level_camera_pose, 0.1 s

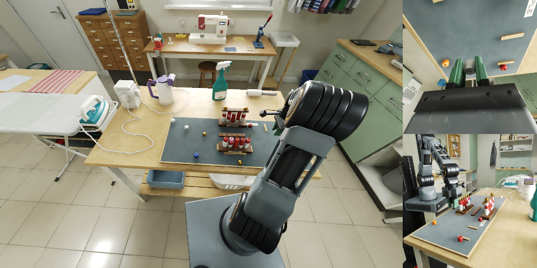R 377 542 464, 1 100 1, 6 -1 100, 22. Base. Camera 672, 0 77 63, 100 0 0
R594635366501600501506499600022 B500500500

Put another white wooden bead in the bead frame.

R579630365500600500506500600000
